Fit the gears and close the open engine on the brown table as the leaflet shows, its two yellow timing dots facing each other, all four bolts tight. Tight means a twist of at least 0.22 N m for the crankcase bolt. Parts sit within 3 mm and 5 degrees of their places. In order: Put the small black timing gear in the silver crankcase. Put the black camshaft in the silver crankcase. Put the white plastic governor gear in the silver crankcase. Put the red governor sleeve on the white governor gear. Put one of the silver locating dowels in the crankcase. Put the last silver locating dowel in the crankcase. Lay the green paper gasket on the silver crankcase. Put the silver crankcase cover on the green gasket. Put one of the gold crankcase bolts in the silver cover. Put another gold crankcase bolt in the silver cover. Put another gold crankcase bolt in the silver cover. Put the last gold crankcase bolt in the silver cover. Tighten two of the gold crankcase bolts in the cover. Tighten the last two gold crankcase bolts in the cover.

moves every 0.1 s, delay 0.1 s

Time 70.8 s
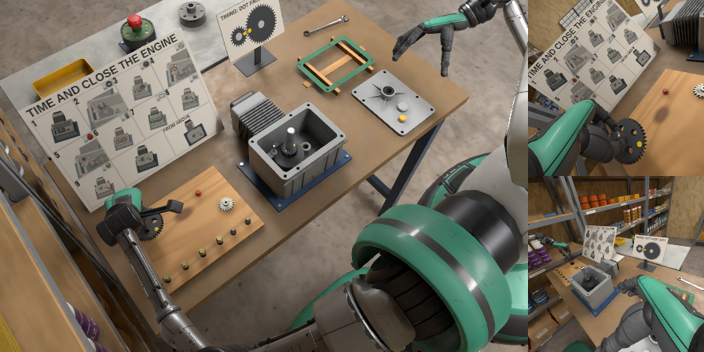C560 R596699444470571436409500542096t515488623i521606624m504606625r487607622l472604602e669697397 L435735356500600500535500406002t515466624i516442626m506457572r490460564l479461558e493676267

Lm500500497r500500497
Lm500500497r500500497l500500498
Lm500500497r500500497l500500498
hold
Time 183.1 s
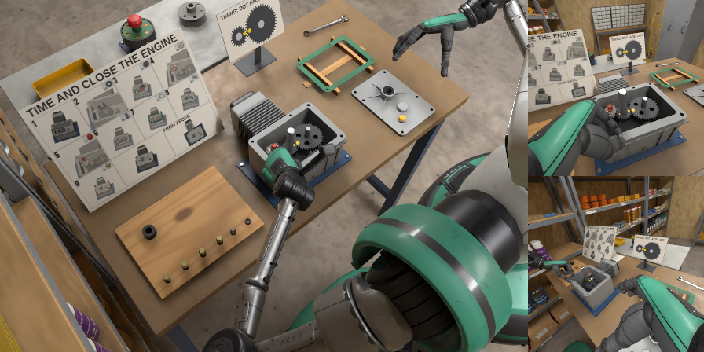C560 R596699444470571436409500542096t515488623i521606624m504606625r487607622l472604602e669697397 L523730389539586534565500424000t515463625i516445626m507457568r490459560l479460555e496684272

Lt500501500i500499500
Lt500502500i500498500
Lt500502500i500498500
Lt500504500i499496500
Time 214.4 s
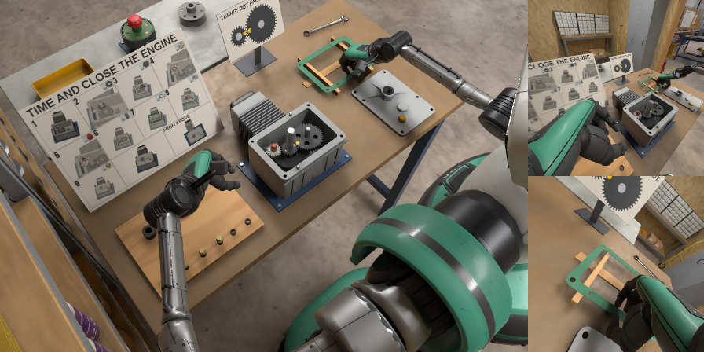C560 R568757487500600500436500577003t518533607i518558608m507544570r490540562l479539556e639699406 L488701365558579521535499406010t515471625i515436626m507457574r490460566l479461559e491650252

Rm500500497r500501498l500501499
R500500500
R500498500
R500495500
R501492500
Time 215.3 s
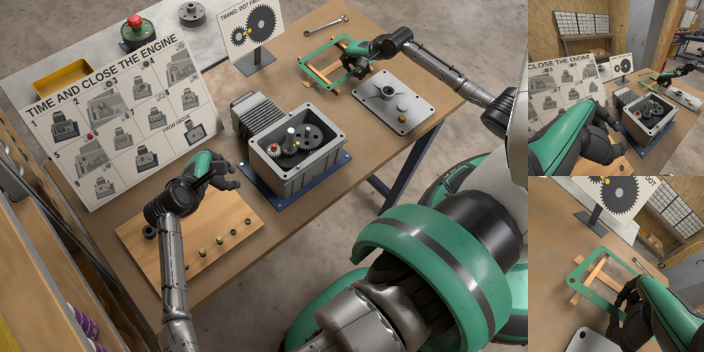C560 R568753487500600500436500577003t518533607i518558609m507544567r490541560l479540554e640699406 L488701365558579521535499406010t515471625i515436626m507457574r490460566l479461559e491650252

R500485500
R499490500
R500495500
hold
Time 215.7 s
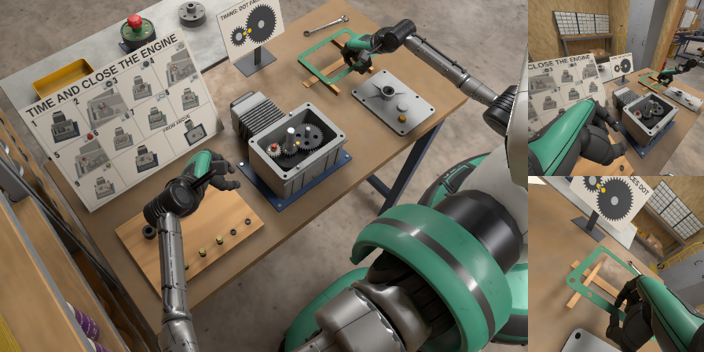C560 R568748487500600500436500577003t518533607i518558609m507544567r490541560l479540554e641698407 L488701365558579521535499406010t515471625i515436626m507457574r490460566l479461559e491650252

hold
hold
R499495497
R498489493
R495479488
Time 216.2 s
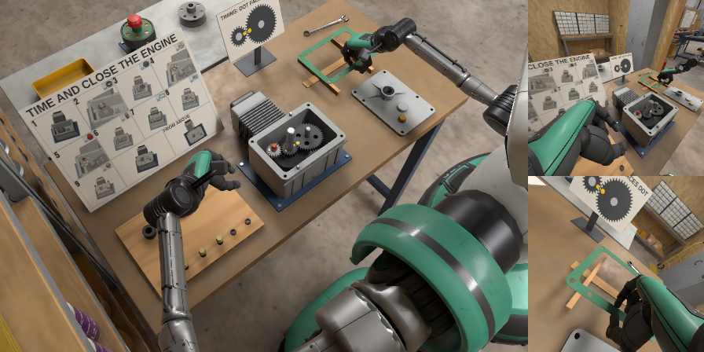C560 R568747487500600500436500577003t518533607i518558609m507544567r490541560l479540554e642698407 L488701365558579521535499406010t515471625i515436626m507457574r490460566l479461559e491650252

R493471484
R491464480
R491462478
R490460477
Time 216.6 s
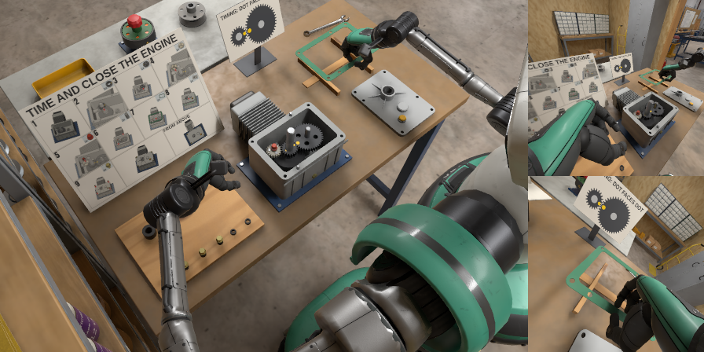C560 R566736481500600500436500577003t518533607i518558609m507544567r490541560l479540554e644699406 L488701365558579521535499406010t515471625i515436626m507457574r490460566l479461559e491650252

R490460477499499501500
R490462476
R490464475
R488471471
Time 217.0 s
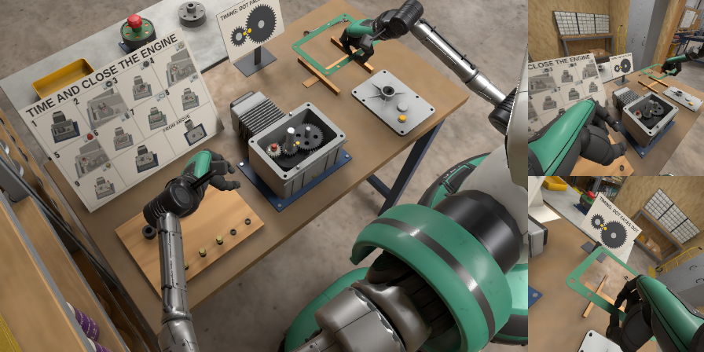C560 R562721471499600500435499576003t518533607i518558609m507544567r490541560l479540554e644699406 L488701365558579521535499406010t515471625i515436626m507457574r490460566l479461559e491650252

R486479467
R484490461
R483496458
R482499457
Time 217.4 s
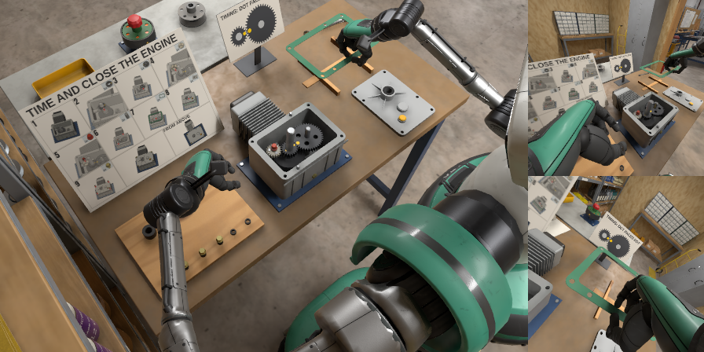C560 R557712458499600500435499576003t518533607i518558609m507544567r490541560l479540554e642700405 L488701365558579521535499406010t515471625i515436626m507457574r490460566l479461559e491650252

R482499457
R482500456
R483500456
R483500457
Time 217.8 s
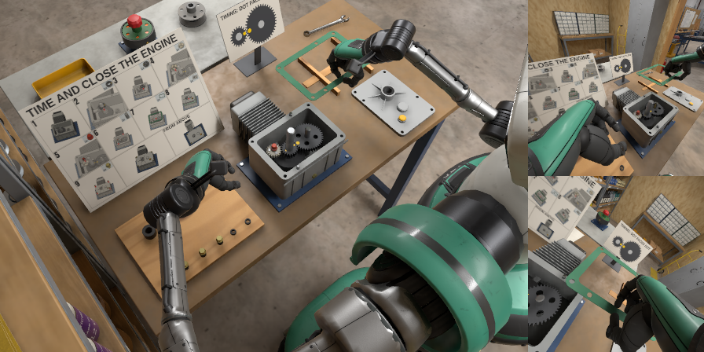C560 R550712438499600500435499576003t518533607i518558609m507544567r490541560l479540554e638704398 L488701365558579521535499406010t515471625i515436626m507457574r490460566l479461559e491650252

R483500457
R483500457
R483500456500500501500
R483500457
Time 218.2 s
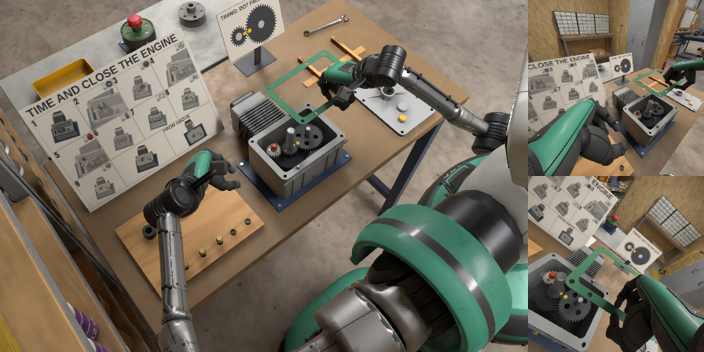C560 R544712422499600500435499576003t518533607i518558609m507544567r490541560l479540554e634706394 L488701365558579521535499406010t515471625i515436626m507457574r490460566l479461559e491650252

R483503458
R485509463i501494496r500501499l500500499e490503491
R488517470e497502494
R493525480e505503495
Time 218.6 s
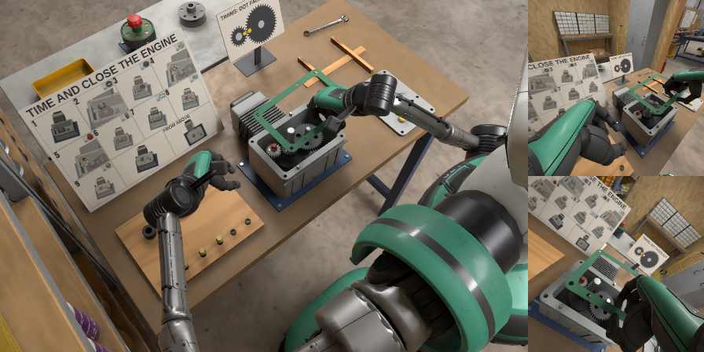C560 R537714404498600500436499576003t518533607i518558609m507544567r490541559l478540554e628708389 L488701365558579521535499406010t515471625i515436626m507457574r490460566l479461559e491650252

R496529489499499500500
R499526496
R500518499
R501509500
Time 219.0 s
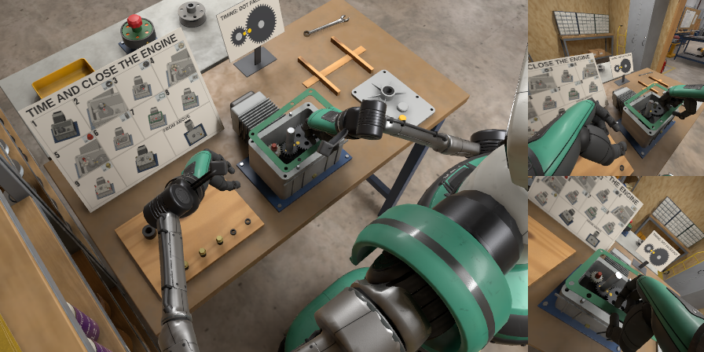C560 R535725400499600499435500576003t518533607i518558608m507543567r490542559l478540554e632710386 L488701365558579521535499406010t515471625i515436626m507457574r490460566l479461559e491650252

hold
hold
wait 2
R500501500500500501500
R500502500500500502500
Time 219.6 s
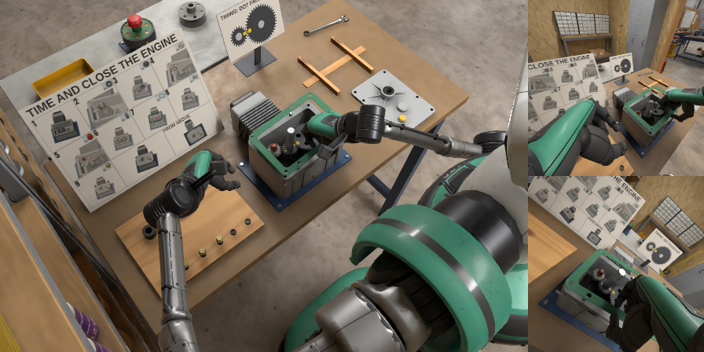C560 R535726400498600499435500576003t518533607i518558608m507543567r490542559l478540554e632710386 L488701365558579521535499406010t515471625i515436626m507457574r490460566l479461559e491650252

R500504500499500503500
R500505501497500504500
R500507501496500505500
R500507501497500505500
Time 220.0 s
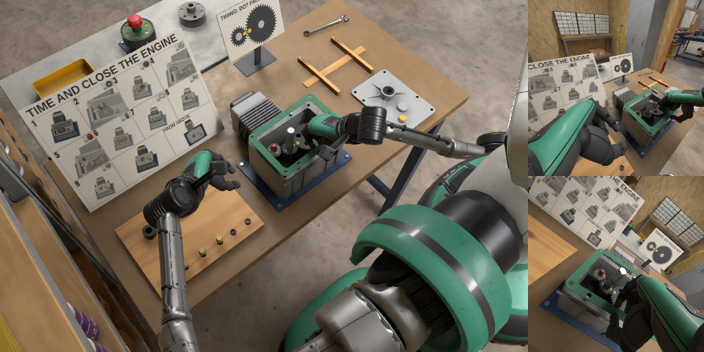C560 R535728400494600497435499576003t518533607i518558608m507543567r490542559l478540554e635710385 L488701365558579521535499406010t515471625i515436626m507457574r490460566l479461559e491650252

R500505500498500504500
R500503500
R500502500499500501500
hold
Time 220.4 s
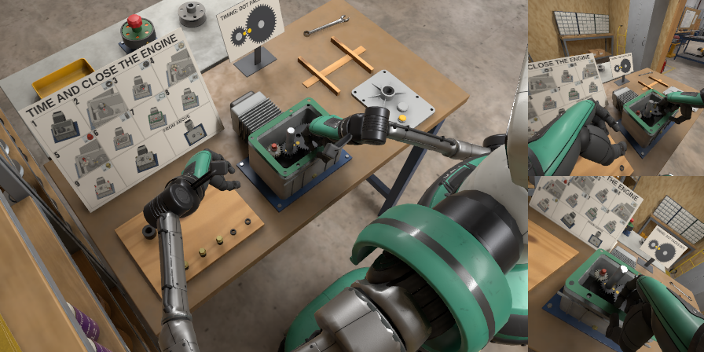C560 R535730400489599494435498576003t518533607i518558608m507543567r490542559l478540554e638711385 L488701365558579521535499406010t515471625i515436626m507457574r490460566l479461559e491650252

hold
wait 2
R501500500500500501500
R501502500
R501504500
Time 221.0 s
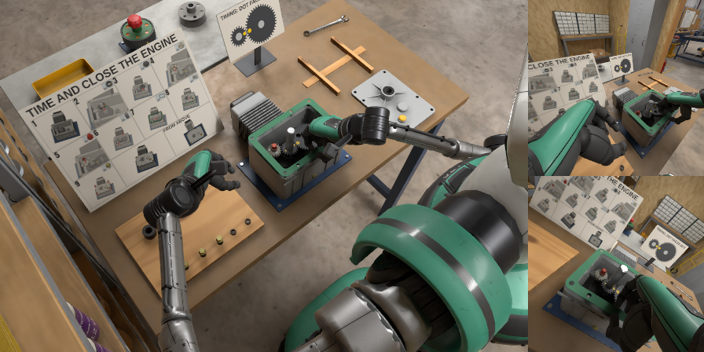C560 R535731400489599493435498576003t518533607i518558608m507543567r490542559l478540554e638711385 L488701365558579521535499406010t515471625i515436626m507457574r490460566l479461559e491650252

R500505500
R500505499
R500504500
R500504500
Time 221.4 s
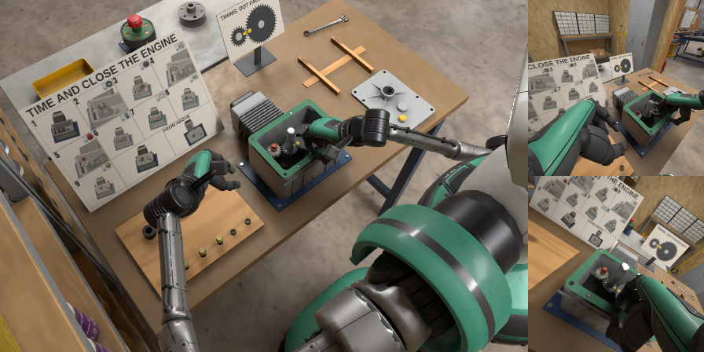C560 R535733400488599493435498576003t518533607i518558608m507543567r490542559l478540554e639711384 L488701365558579521535499406010t515471625i515436626m507457574r490460566l479461559e491650252

hold
hold
hold
hold
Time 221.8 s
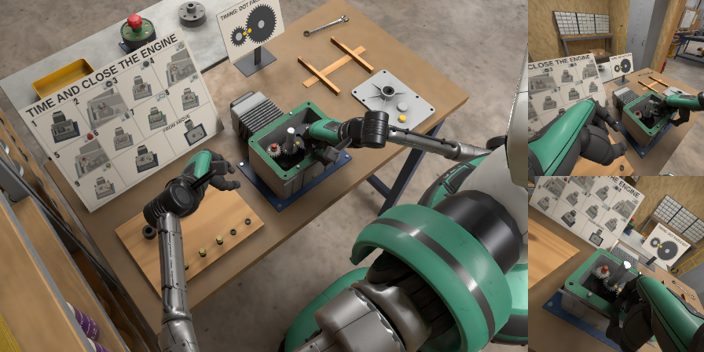C560 R535733400488599493435498576003t518533607i518558608m507543567r490542559l478540554e639711384 L488701365558579521535499406010t515471625i515436626m507457574r490460566l479461559e491650252

hold
Rt500501499i501497498
Rt500501500i500499500
Rt500499500i500501500
Rt500498500i500502500
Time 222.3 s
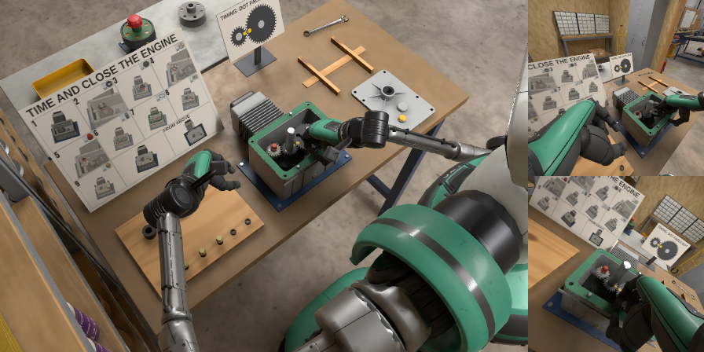C560 R535733400488599493435498576003t518533607i518558609m507543567r490542559l478540554e639711384 L488701365558579521535499406010t515471625i515436626m507457574r490460566l479461559e491650252

Rt500497500i500503500
Rt500496500i499503500
Rt500493501i499509500m500500503r500500502l500500502
Rt499496500i499508499m500500505r500500503l500500503
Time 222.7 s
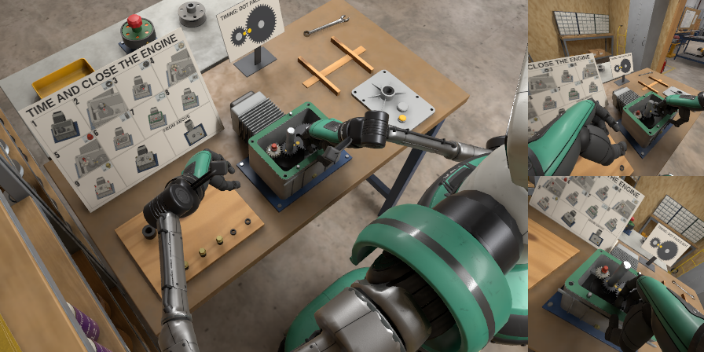C560 R535733400488599493435498576008t518529607i518561609m507544567r490542559l478540554e639711384 L488701365558579521535499406010t515471625i515436626m507457574r490460566l479461559e491650252

Rm500500505r500500504l500500503
Rm499500504
R501499500l500500502
R501497500m500500502r499500502
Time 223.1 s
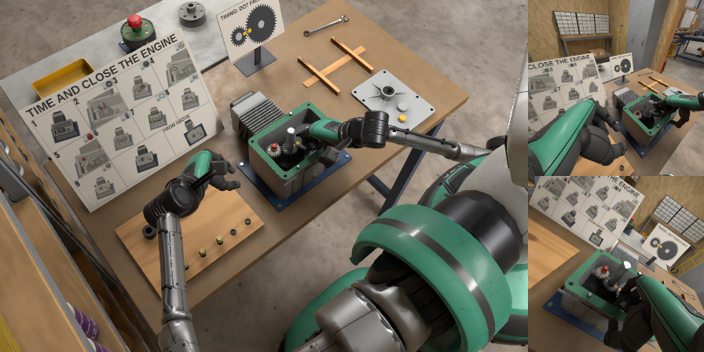C560 R535733400488599493435498576016t517525607i517569608m506543573r490542563l478540557e639711384 L488701365558579521535499406010t515471625i515436626m507457574r490460566l479461559e491650252

R500494500i500499500
R500490500
R500483500r500499501l501499501
R500474500
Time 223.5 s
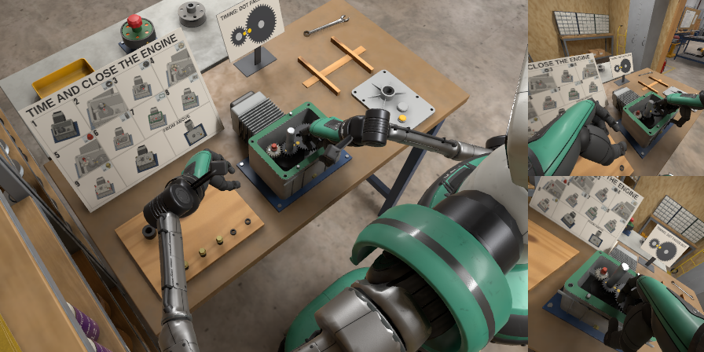C560 R535731400488599493435498576015t517525607i517568608m506543574r490541565l478540558e639711384 L488701365558579521535499406010t515471625i515436626m507457574r490460566l479461559e491650252

R499469500
R499469500r500499501
R500475500
R500481500500499500500
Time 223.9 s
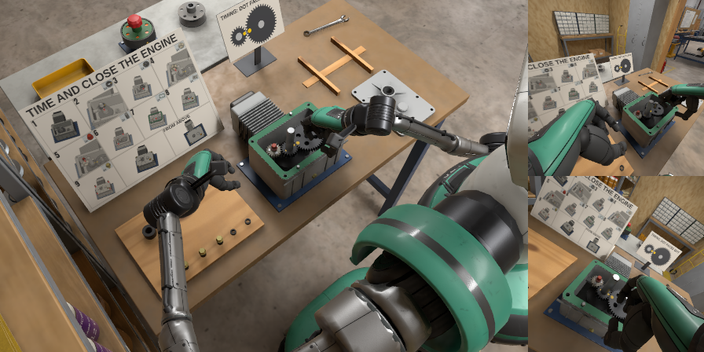C560 R535720400488599493435497576015t517525607i517568608m506543574r490540566l479539559e634710386 L488701365558579521535499406010t515471625i515436626m507457574r490460566l479461559e491650252

R500489500
R500494500
hold
hold
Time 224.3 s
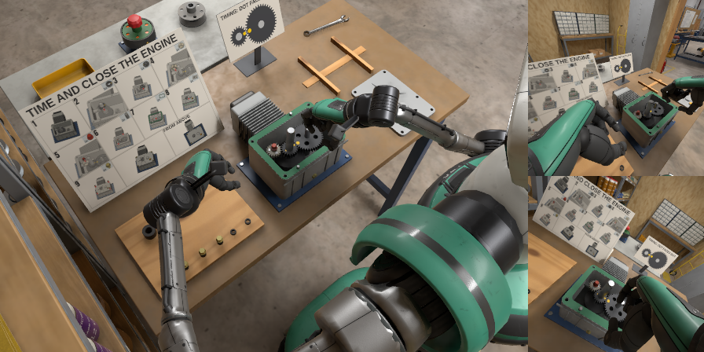C560 R535715400488599493434497575015t517525607i517568608m506543574r490540566l479539559e632710387 L488701365558579521535499406010t515471625i515436626m507457574r490460566l479461559e491650252

hold
Rt500500501i500502502m500500501
Rt501494508i500509510m499501511
Rt501481516i500523517m498511532
Rt500470515i504531513m499539546
Rt500472507i506522505m501559536
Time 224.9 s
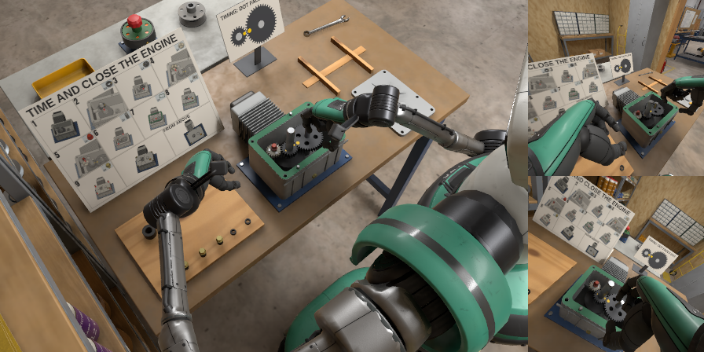C560 R535715400488599493434497575029t518518616i517580620m506544590r490540566l479539559e632710387 L488701365558579521535499406010t515471625i515436626m507457574r490460566l479461559e491650252

Rt498482500i506510500m502543516
Rt498492498i503505499m501525501
Rm500510499
hold
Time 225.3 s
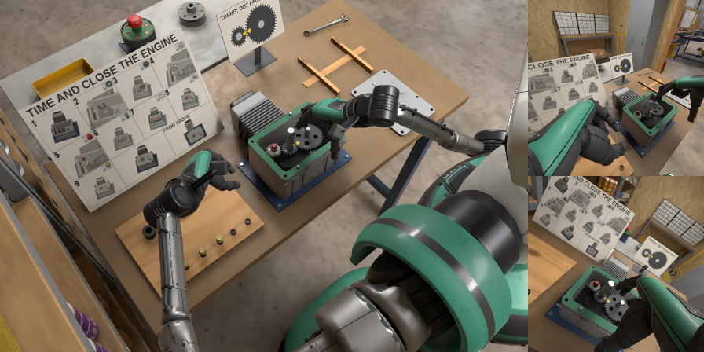C560 R535715400488599493434498575096t516489623i523604625m506602625r490540566l479539559e632710387 L488701365558579521535499406010t515471625i515436626m507457574r490460566l479461559e491650252

hold
R501499501
R503497504501500501500
R507493508502500503500t500509502i500494501m500497500
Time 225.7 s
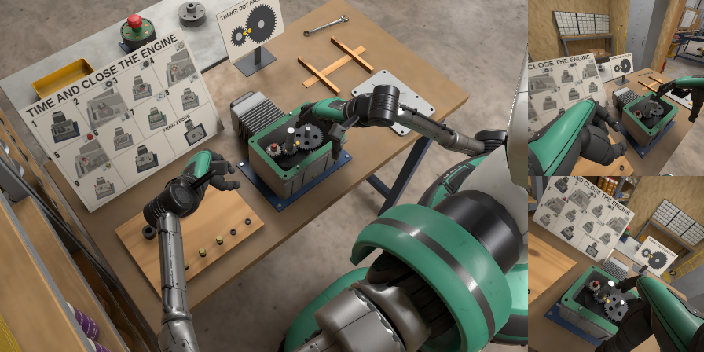C560 R535715400488599493434497575096t515488623i523605624m506606625r490540566l479539559e632710387 L488701365558579521535499406010t515471625i515436626m507457574r490460566l479461559e491650252

R515490515504500506500t500515502i500488501m500491500e523497507
R523488523506501508500t500517501i500486500m500487500e537496509
R530491531509501510500t500512500i500488500m500488500e549493507
R534495535510501510500t499505500i500489500m500488500
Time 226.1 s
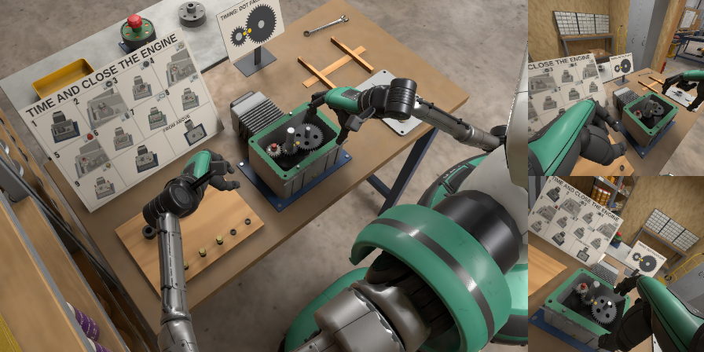C560 R541710408479598500436487575073t516505625i523591625m506595625r490540566l479539559e640709389 L488701365558579521535499406010t515471625i515436626m507457574r490460566l479461559e491650252

R537499538512501510500t499505500i500494500m500489500
R539501540514501510500t500504500i500496500m500495500
R537503539515501508500t500501500i500499500m501500500
R535506536514501506500t500505500i500497500m500499500r500501499l500500499
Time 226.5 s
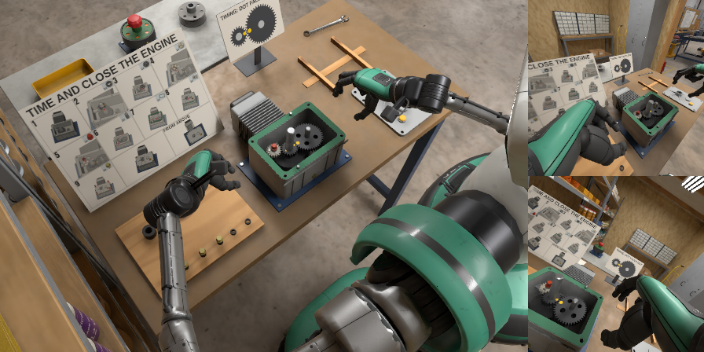C560 R556710424466592517440465572058t515510624i523583625m506584625r490540566l479539559e665703390 L488701365558579521535499406010t515471625i515436626m507457574r490460566l479461559e491650252

R533512536510502501500t500501500i501500500m500498500r500501500l500500501
R532518537506502497500t500503500i500498500l501500500
R530522537500502492500t500499500i500501500l500500501
R529525537495502488500
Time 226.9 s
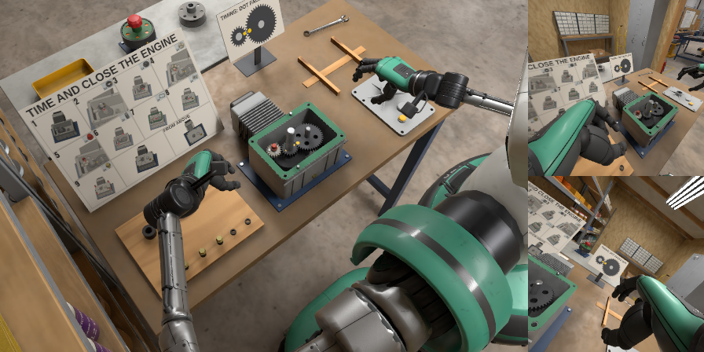C560 R568715439466590528441456568054t515513625i524581625m506583625r490541566l479539560e681693388 L488701365558579521535499406010t515471625i515436626m507457574r490460566l479461559e491650252

R530526538491502486500
R531526539490502486500e505472530
R530525538489502487500
R528525535489501488500
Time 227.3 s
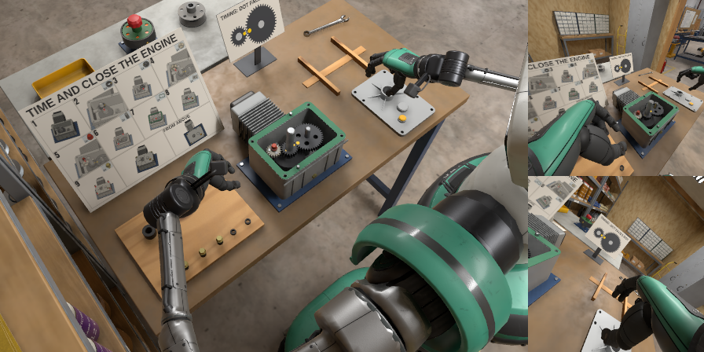C560 R581726455484597518436476573055t515512624i523582625m506583625r490541566l478539560e685683398 L488701365558579521535499406010t515471625i515436626m507457574r490460566l479461559e491650252

R526524532489501490500
R523523528489500492500
R517517521492500494500
R511511513495500496500
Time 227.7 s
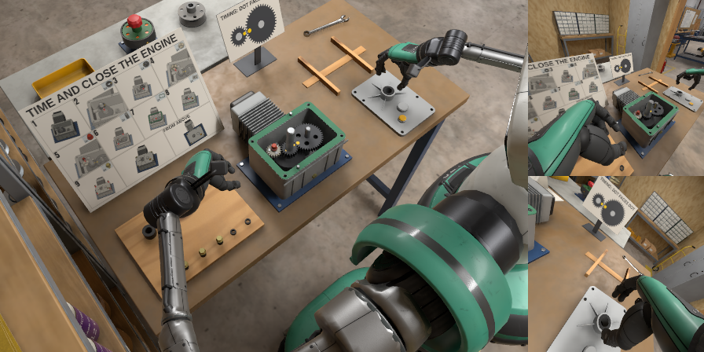C560 R591736467497600503435496576056t515512624i523582625m506583625r490541566l478539560e683677406 L488701365558579521535499406010t515471625i515436626m507457574r490460566l479461559e491650252

R505505506
hold
hold
hold
R500503500
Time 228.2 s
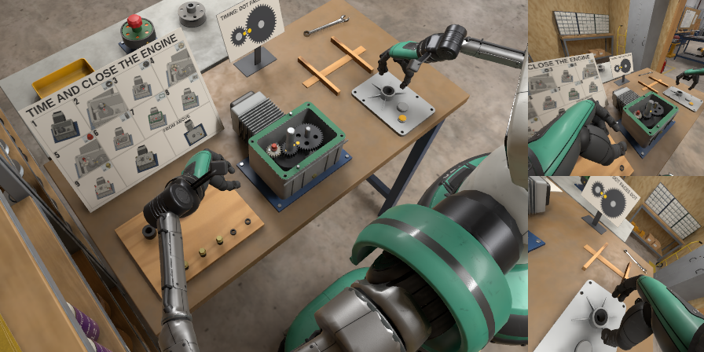C560 R593738469500600500435500576056t515512624i523582625m506583625r490541566l478539560e681677408 L488701365558579521535499406010t515471625i515436626m507457574r490460566l479461559e491650252

R500508500
R500515500
R499519500
R499521500
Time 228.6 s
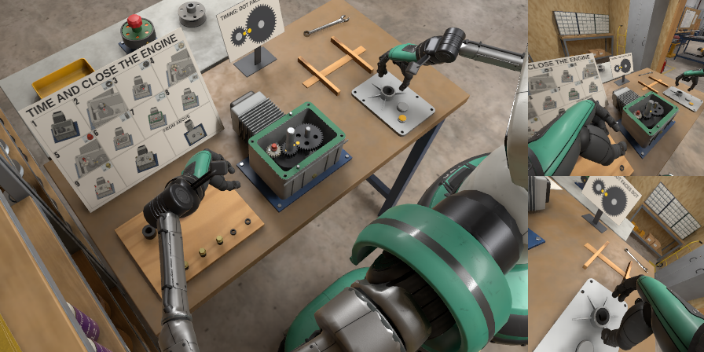C560 R593742469500600500435500576056t515512624i523582625m506583625r490541566l478539560e680680407 L488701365558579521535499406010t515471625i515436626m507457574r490460566l479461559e491650252

R500521500
R500518500
R500515500
R500511500
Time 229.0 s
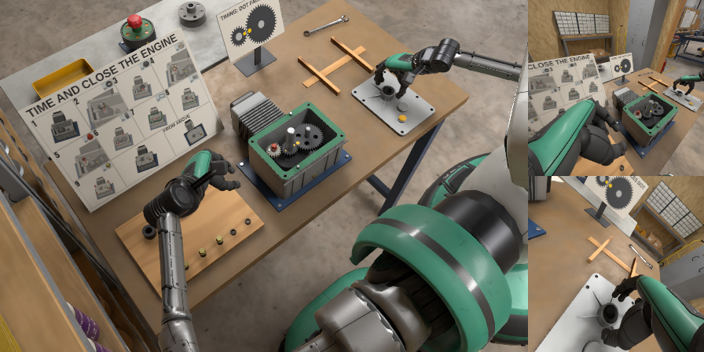C560 R592750469500600500435500576056t515512624i523582625m506583625r490541566l478539560e678684405 L488701365558579521535499406010t515471625i515436626m507457574r490460566l479461559e491650252

R500509500
R500506500
R500504499
hold
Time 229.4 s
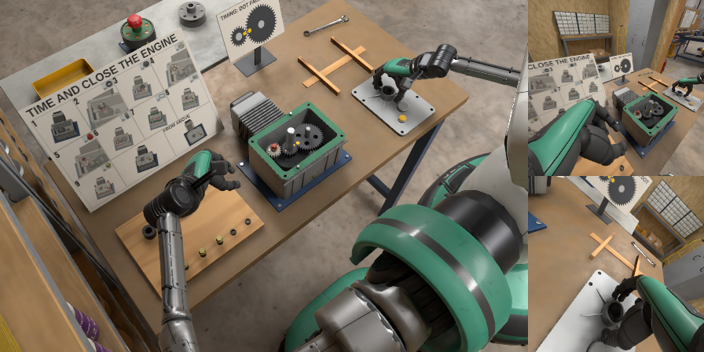C560 R592754469500600500435500576056t515512624i523582625m506583625r490541566l478539560e677685405 L488701365558579521535499406010t515471625i515436626m507457574r490460566l479461559e491650252

hold
hold
Rt500505500i500495500m500495500
hold
Ri500495500m500495500
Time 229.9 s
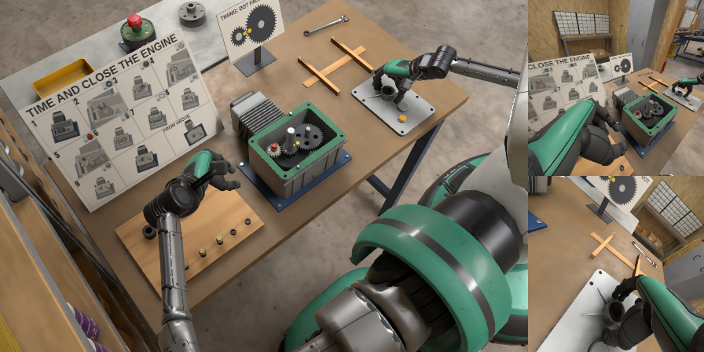C560 R592754469500600500435500576053t515513625i523581625m506581625r490541566l478539560e677685405 L488701365558579521535499406010t515471625i515436626m507457574r490460566l479461559e491650252

Rt500504500i500495500m500495500
Rt500504500i500495500m500495500
Rt500504500i500495500m500495500
Rt500504500i500495500m500495500
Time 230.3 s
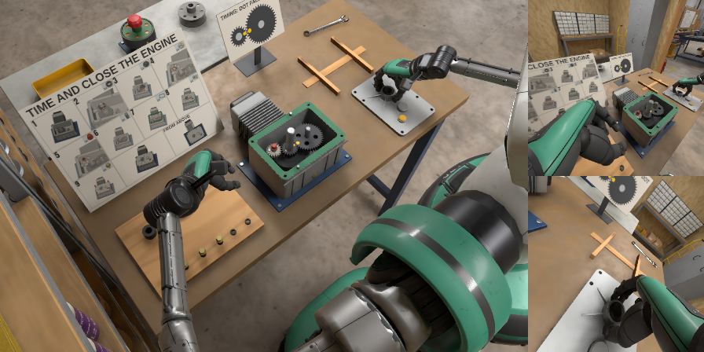C560 R592754469500600500435500576039t515519625i523573625m506574625r490541566l478539560e677685405 L488701365558579521535499406010t515471625i515436626m507457574r490460566l479461559e491650252

Rt500504500i500495500m500501500
Rt500506499i500498500m500497499l501500499
Rt501519495i499492498m500490497r500500497l501500498
Rt502525493i499488497m500487496l501500497
Rr500500497
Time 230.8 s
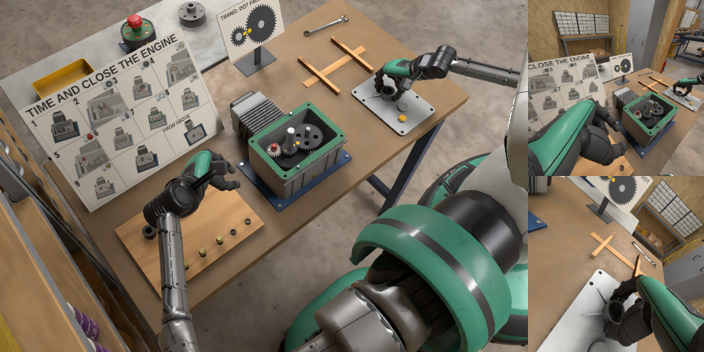C560 R592754469500600500435500576035t515522624i524571626m506573625r490541566l479539559e677685405 L488701365558579521535499406010t515471625i515436626m507457574r490460566l479461559e491650252

R500499500t502525493i498487497m499486496r500500497l501500497
R500498500m499485495r500500497
R500495500t503526492i498486496r500500497l500500498
R500492500t503529491i498485496m500485495r500500497l500500498
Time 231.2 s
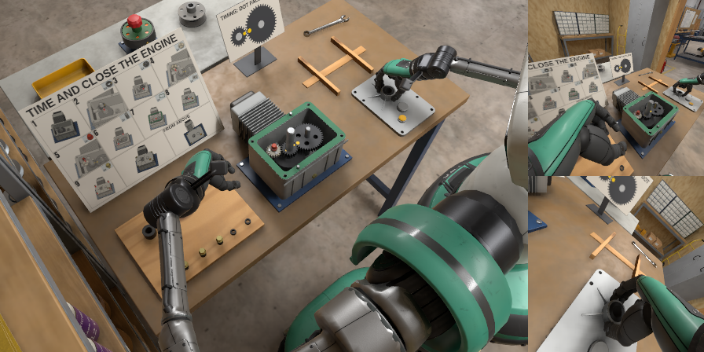C560 R592754469500600500435500576033t515523624i524570625m506572625r490540561l479539555e677685405 L488701365558579521535499406010t515471625i515436626m507457574r490460566l479461559e491650252

R500488501t503532489i498484495m500483494l500500498
R499485501t504535487i498483495m500482494r500501497l500501498
R499482500l500501498
R499480499
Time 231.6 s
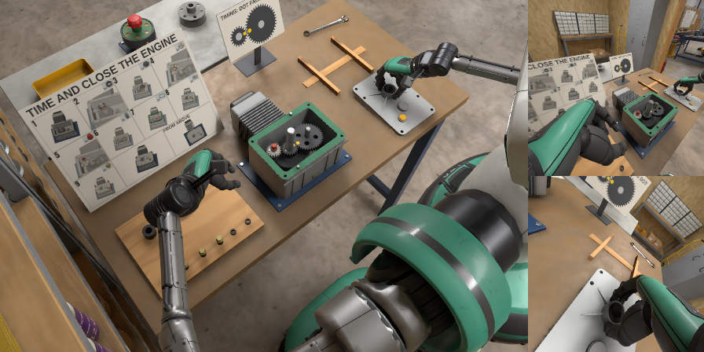C560 R593751470500600500435500576033t515522625i524569625m506571625r490540558l479540553e678684405 L488701365558579521535499406010t515471625i515436626m507457574r490460566l479461559e491650252

R499477500
R500482500r500501499l500501499
R500487500
hold
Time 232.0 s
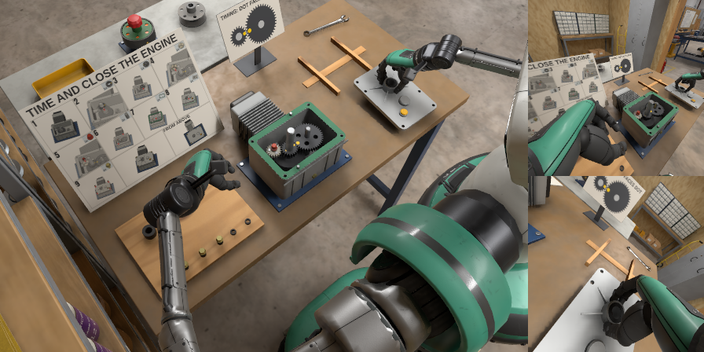C560 R592745470499600501435499576033t516522625i524569625m506571625r490541557l478541551e680681406 L488701365558579521535499406010t515471625i515436626m507457574r490460566l479461559e491650252

Rt502536486r499501499
R500497499499500499500
hold
hold
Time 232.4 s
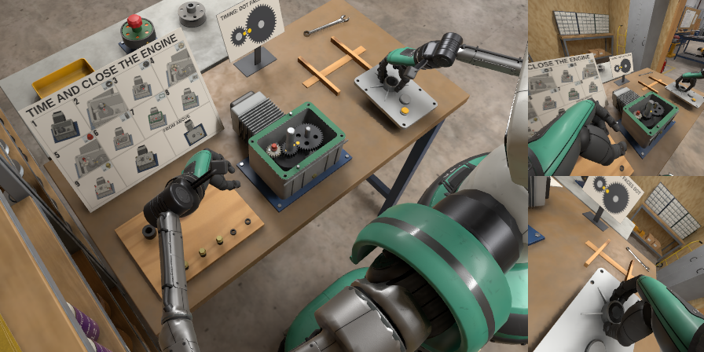C560 R592744470500600500435500576033t516522625i524569625m506571625r490543556l478541551e680680407 L488701365558579521535499406010t515471625i515436626m507457574r490460566l479461559e491650252

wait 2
R500496499
R500495498
hold
R500496499
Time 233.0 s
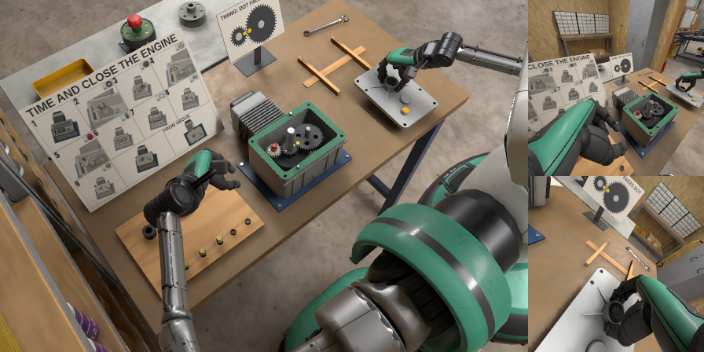C560 R592744469500600500435500576033t515522625i524569625m506571625r489543556l478541551e680680407 L488701365558579521535499406010t515471625i515436626m507457574r490460566l479461559e491650252

hold
hold
R499491499499498500500
R498483498499496499500
R497471498499492499500
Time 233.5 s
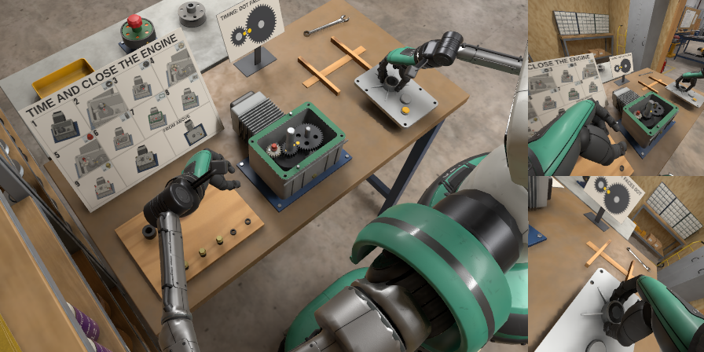C560 R592741469500600500433500574033t515522625i524569625m506571625r489543556l478541551e680679407 L488701365558579521535499406010t515471625i515436626m507457574r490460566l479461559e491650252

R497461497499488499500
R496453496499485499500
R495450496499484499500
R494448496499483499500
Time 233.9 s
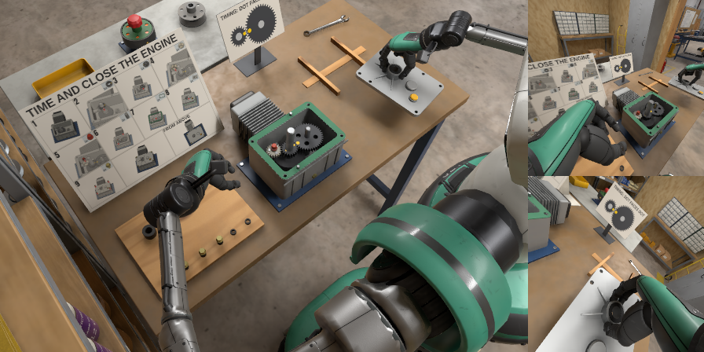C560 R590726468501600500420501560033t515522624i525569625m506571625r489543556l478541551e683670411 L488701365558579521535499406010t515471625i515436626m507457574r490460566l479461559e491650252

R494449495499483499500
R491454493500483499500
R487463489499484499500
R479475482499484499500
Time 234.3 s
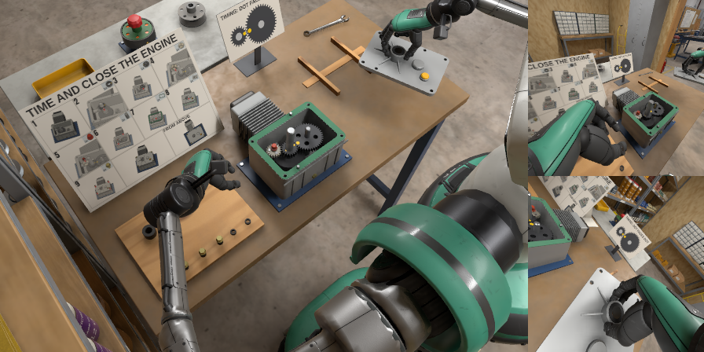C560 R588710466502600500409502542033t515522624i525569625m506571625r489543556l478541551e683665414 L488701365558579521535499406010t515471625i515436626m507457574r490460566l479461559e491650252

R472485476499483499500
R466493471500483499500
R463496469500483499500
R462497468500483499500
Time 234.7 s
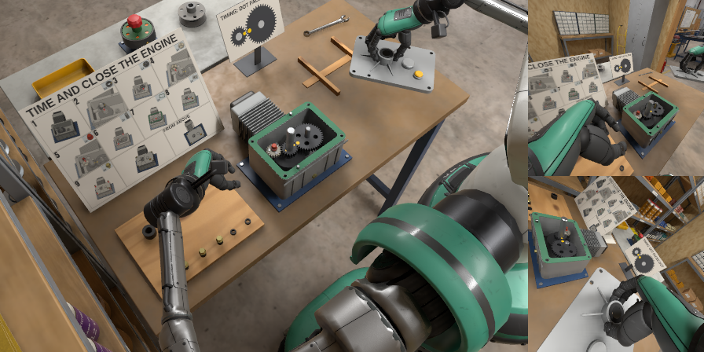C560 R577706456503600501402503520033t515522624i525569625m506571626r489543556l478541551e675670417 L488701365558579521535499406010t515471625i515436626m507457574r490460566l479461559e491650252

R462497468500484499500
R463497469500484499500
R463497468500483499500
R463497469500483499500t504535487i496483495m500482493
